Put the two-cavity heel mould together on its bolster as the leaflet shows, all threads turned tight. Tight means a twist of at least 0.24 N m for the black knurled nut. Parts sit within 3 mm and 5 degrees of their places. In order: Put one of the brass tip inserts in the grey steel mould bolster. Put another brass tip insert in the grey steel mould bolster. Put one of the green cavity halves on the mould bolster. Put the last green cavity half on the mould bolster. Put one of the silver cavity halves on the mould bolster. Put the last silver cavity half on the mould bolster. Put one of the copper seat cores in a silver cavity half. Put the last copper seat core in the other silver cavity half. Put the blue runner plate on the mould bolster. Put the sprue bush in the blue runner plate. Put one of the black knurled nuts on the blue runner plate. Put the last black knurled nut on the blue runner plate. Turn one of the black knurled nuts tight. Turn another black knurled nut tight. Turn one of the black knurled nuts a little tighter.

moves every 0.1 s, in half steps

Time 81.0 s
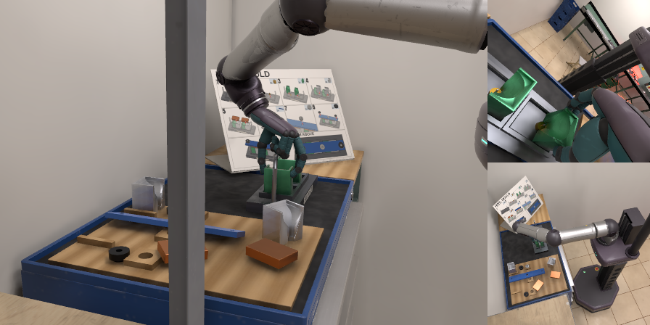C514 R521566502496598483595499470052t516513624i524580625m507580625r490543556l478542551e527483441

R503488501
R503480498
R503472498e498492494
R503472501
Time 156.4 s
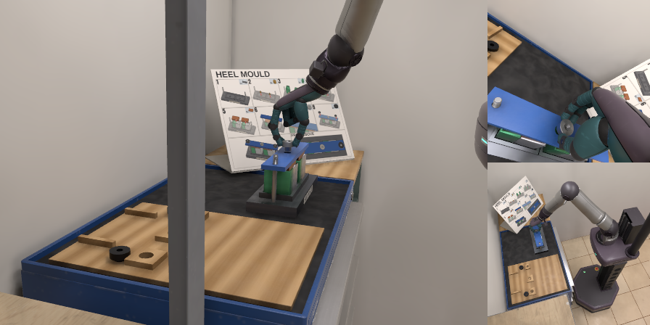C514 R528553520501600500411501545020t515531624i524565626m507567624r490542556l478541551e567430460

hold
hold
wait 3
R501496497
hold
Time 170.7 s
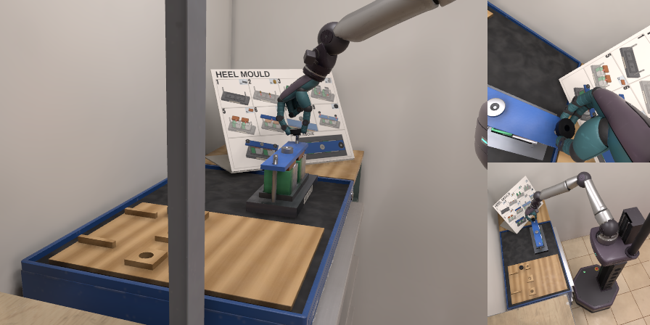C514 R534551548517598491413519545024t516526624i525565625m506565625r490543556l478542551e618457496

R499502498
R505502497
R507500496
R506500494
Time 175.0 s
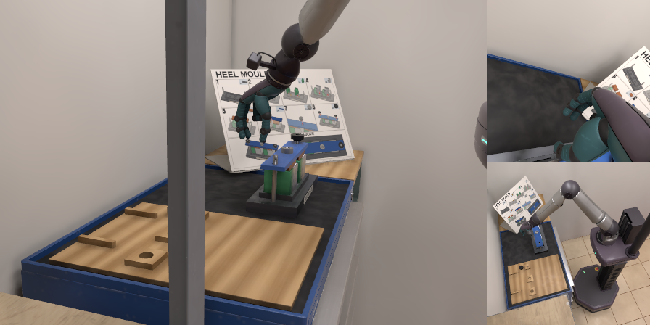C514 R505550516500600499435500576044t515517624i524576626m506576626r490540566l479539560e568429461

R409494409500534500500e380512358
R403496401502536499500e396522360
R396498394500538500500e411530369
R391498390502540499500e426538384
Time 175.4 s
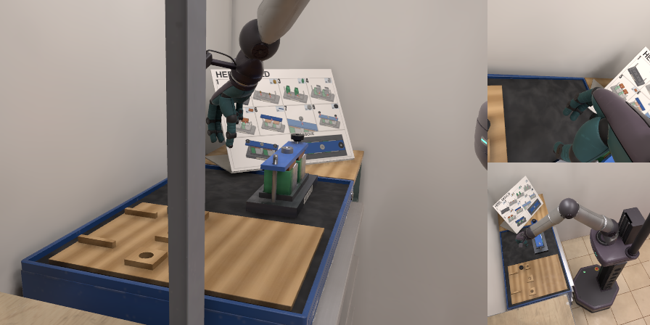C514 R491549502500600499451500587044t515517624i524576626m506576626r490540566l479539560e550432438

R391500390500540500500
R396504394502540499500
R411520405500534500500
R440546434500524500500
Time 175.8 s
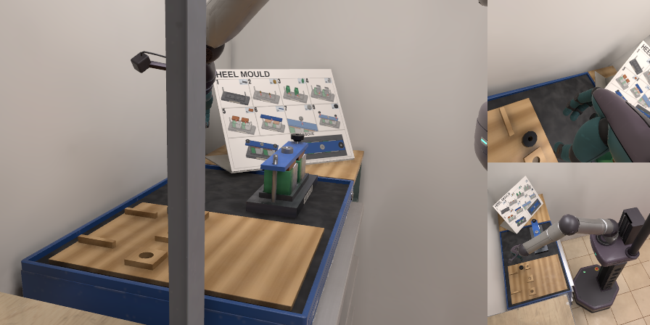C514 R470551481500600500475500597044t515517624i524576626m506576626r490540566l479539560e540440422

R470568465
R491582489
R499582498
R503578501
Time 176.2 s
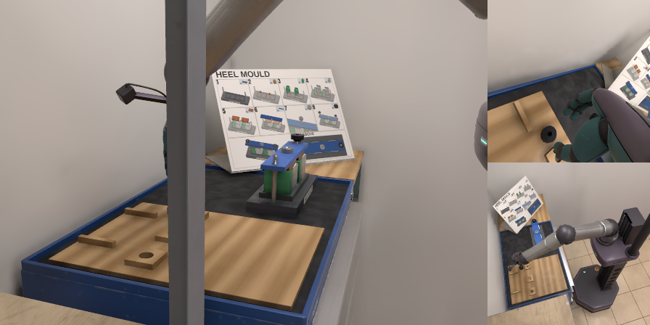C514 R468565478500600500478500598044t515517624i524576626m506576626r490540566l479539560e533451418

R503562501
R503536501
hold
R503502501
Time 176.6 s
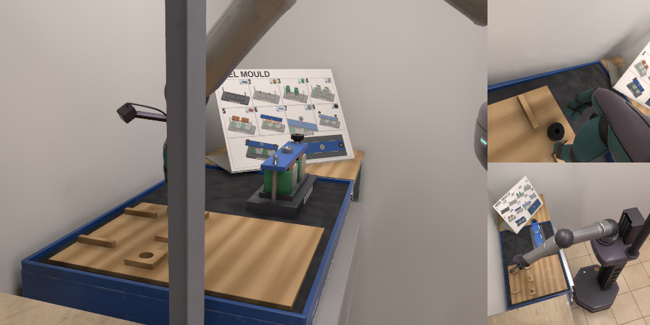C514 R468571478500600500478500598044t515517624i524576626m506576626r490540566l479539560e530457418

hold
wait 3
R505498504
R504498507
hold
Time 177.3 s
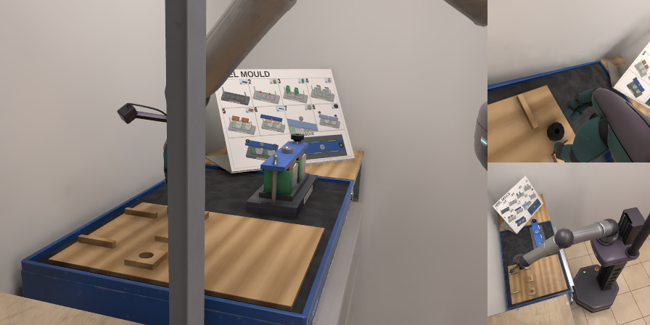C514 R468571478500600500478500597044t515517624i524576626m506576626r490540566l479539560e530457418

hold
hold
R504520499
R504540499
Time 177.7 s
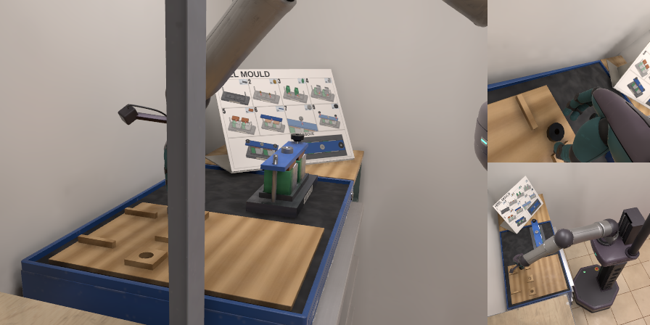C514 R468572479500600500478500597044t515517624i524576626m506576626r490540566l479539560e530458418

R504552499
R500548500e486540504
R503532501e491528504
Re494516502
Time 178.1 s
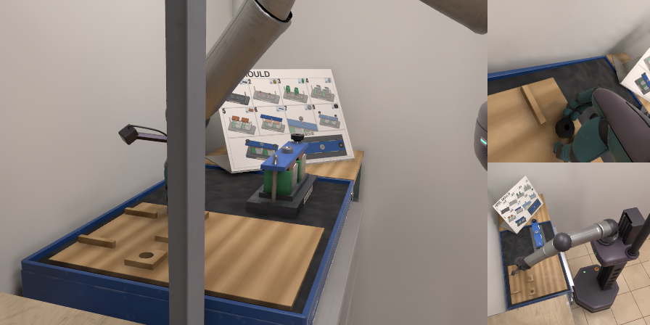C514 R468581479500600500478500597044t515517624i524576626m506576626r490540566l479539560e528464418

R503502501
hold
R503498501502500499500
hold
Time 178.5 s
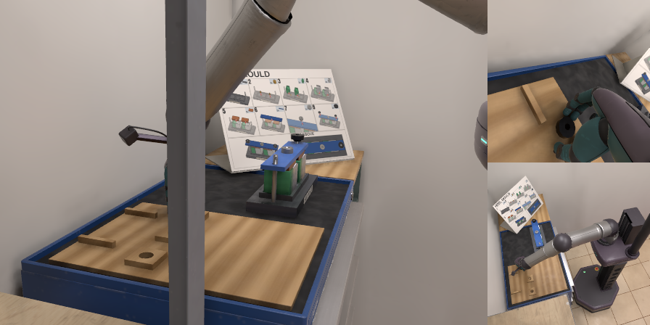C514 R468581479500600500478500597044t515517624i524576626m506576626r490540566l479539560e527465418

hold
Rt500505500i500494500m501494500
hold
Rt500505500i500494500m500494500
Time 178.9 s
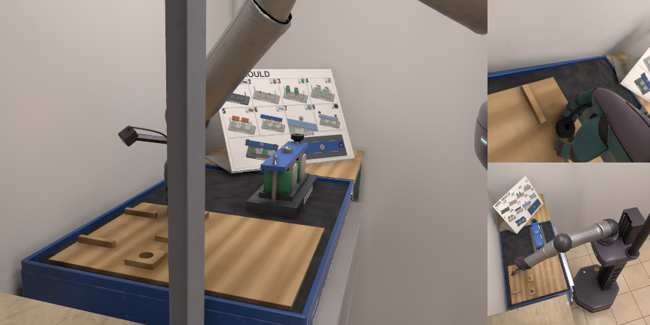C514 R468581479500600500478500597035t515521624i524571626m507571626r490540566l479539560e527465417

Rt500504500i500494500m500494500
Rt500504500i500494500m500494500
Rt499504500i500493500m500494500
Rt500505499i500496499m500497499
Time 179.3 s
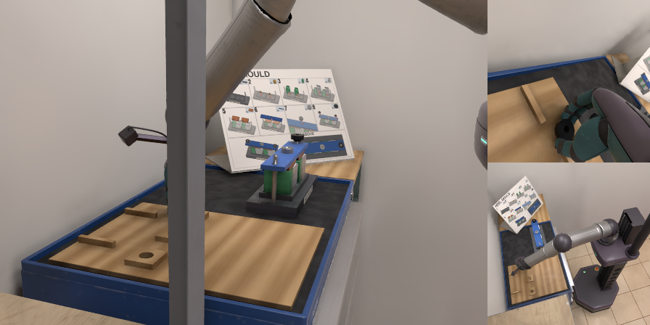C514 R468581479500600500478500597028t515523625i524566626m506566626r490540566l479539560e527465417

Rt501518495i499491497m499492496r500500498l500500498
Rt503530490i498487495m499487494r500500497l501500497
Rt503533488i497485495m499485493r500500497
R501494502t503533488i497483494m500484493r500500497l501501497
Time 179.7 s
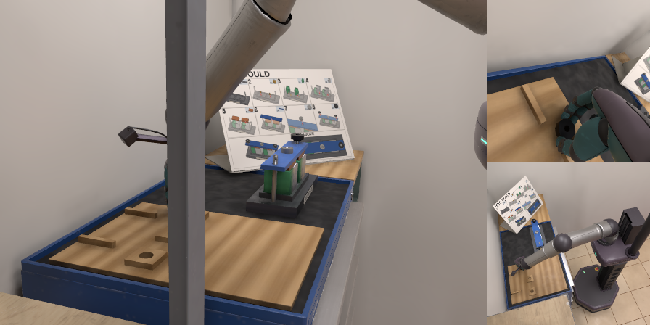C514 R468581479500600500478500597024t515526624i524565625m505565625r490540563l479539557e527465417

R504476502t503532488r500500497
R507452503r500500497l500500498
R516422506498494501500r500500497l500500498
R529400507500486500500e541408511
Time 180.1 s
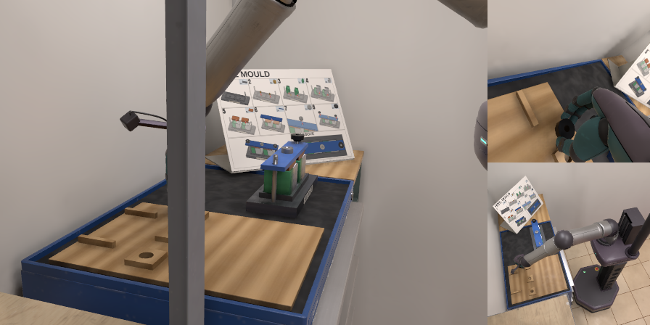C514 R469572479500600500476500597024t515526624i524565625m506565625r490540559l479540554e529459417

R547388512500478500500r500501497l500501498
R563388516500472500500
R575396520500464500500
R588408524500460500500r500501499l500501499
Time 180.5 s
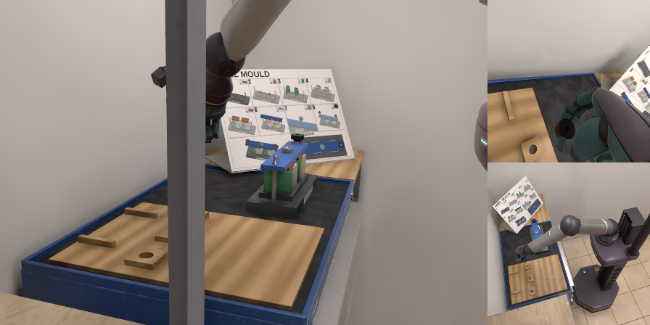C514 R480553482500600501459499591024t515526624i524565625m506565625r490541557l478541552e540440420

R602436528500452500500
R616464531499446498500
R625488533499440498500r499502499
R626496532498438501500e569456576
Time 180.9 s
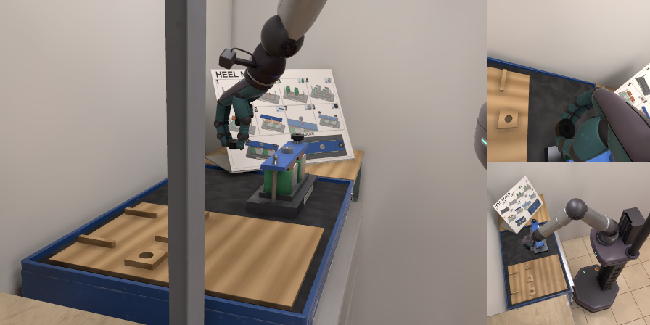C514 R499547488500600501431500573024t515526624i524565625m507565625r490542556l478542551e553426427

R622500529498440501500e566466579
R612500524498446501500
R584510519498460501500
R555518511498474501500
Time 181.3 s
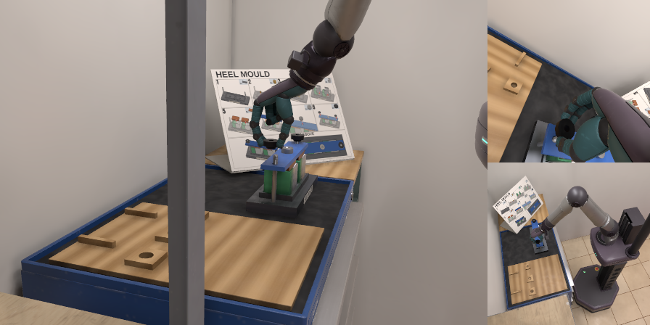C514 R517548492499600501413499549024t515526624i524565625m507565625r490543556l478542551e563421439

R528516506
R513508501
hold
hold
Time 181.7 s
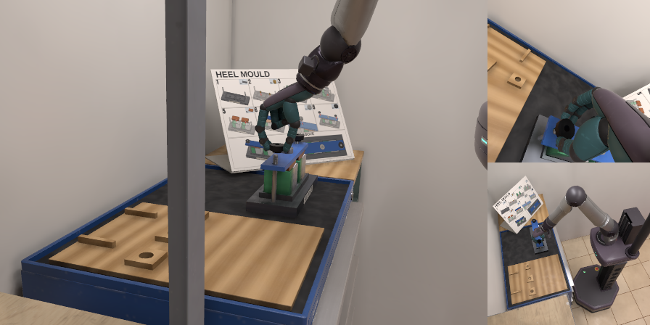C514 R519550493499600500411499546024t515526624i524565625m507565625r490543556l478542551e563422442

hold
R497502502493500490500
R491502504491498482500e508502519
R485502510487500477500e489508505
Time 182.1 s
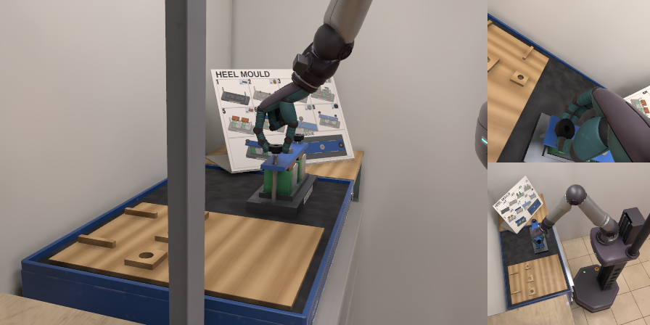C514 R518550493506600496411507545024t515526624i524565625m507565625r490543556l478542551e564422444

R487502509487500473500e456522476
R492504506487500473500e445528464
R499504503e460522471
R506504501e481512489
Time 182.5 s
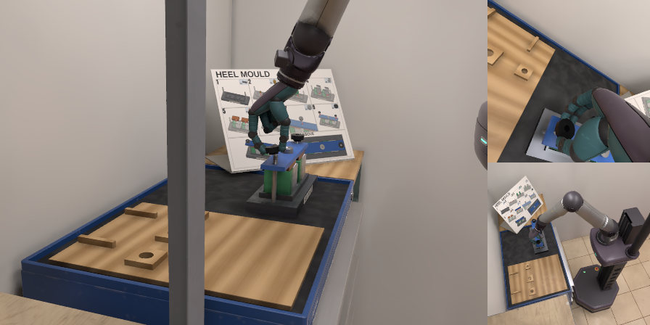C514 R517551493519598490413521544024t515526624i524565625m507565625r490543556l478542551e557426440

R509502499e496504498
R509502496e501500502
Re501500502
R507500496503500505500
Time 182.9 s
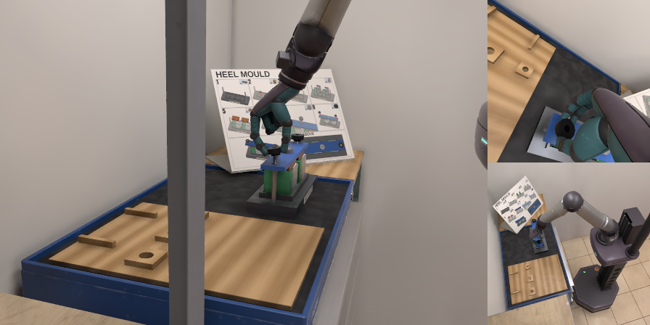C514 R518552493519598490413522544024t515526624i524565625m507565625r490543556l478542551e557426440

R508502497507500514500
R509500496510500522500
R511500495511500524500e554482549
R511500495513502523500e521494517
